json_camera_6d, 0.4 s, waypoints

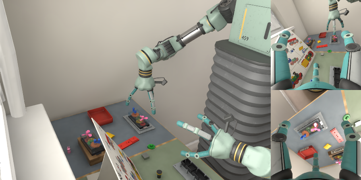R 43 65 1126, -1 88 47, -51 40 -76, 142, tips 0 -82 147, 71 41 147, -71 41 147. L 182 141 786, -75 -26 61, 64 -54 55, 142, tips 0 82 147, 71 -41 147, -71 -41 147. Base. Camera 723, 1 -88 -47
{"right": {"position": [0.043, 0.065, 1.126], "rotation": [0.861, 0.246, -0.445, -0.508, 0.399, -0.763], "gripper": 0.142, "thumb": [0.000, -0.082, 0.147], "index": [0.071, 0.041, 0.147], "middle": [-0.071, 0.041, 0.147]}, "left": {"position": [0.182, 0.141, 0.786], "rotation": [-0.192, -0.801, -0.568, 0.636, -0.542, 0.549], "gripper": 0.142, "thumb": [0.000, 0.082, 0.147], "index": [0.071, -0.041, 0.147], "middle": [-0.071, -0.041, 0.147]}, "base": [0.000, 0.000, 0.000]}

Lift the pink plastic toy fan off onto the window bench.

{"right": {"position": [0.040, 0.079, 1.135], "rotation": [0.865, 0.245, -0.438, -0.501, 0.404, -0.765], "gripper": 0.133, "thumb": [0.000, -0.072, 0.147], "index": [0.063, 0.036, 0.147], "middle": [-0.063, 0.036, 0.147]}, "left": {"position": [0.182, 0.141, 0.786], "rotation": [-0.192, -0.800, -0.568, 0.636, -0.542, 0.549], "gripper": 0.142, "thumb": [0.000, 0.082, 0.147], "index": [0.071, -0.041, 0.147], "middle": [-0.071, -0.041, 0.147]}, "base": [0.000, 0.000, 0.000]}
